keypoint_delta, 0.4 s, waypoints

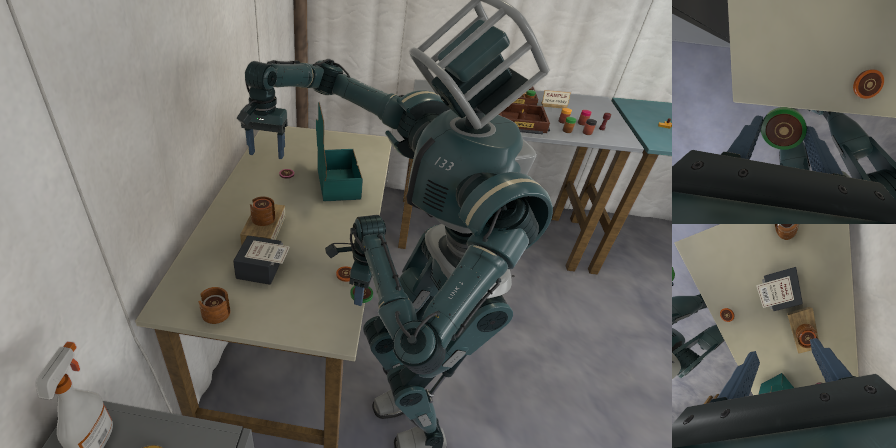R -170 646 1127, 0 100 -1, -97 0 22, 72. L 91 890 852, -2 100 2, 29 -1 96, 58. Base. Camera 1011, 2 62 79, 100 -3 0

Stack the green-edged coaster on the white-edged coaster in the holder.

R501500500499499500499499500 L501499500498501496500501505 B468457373
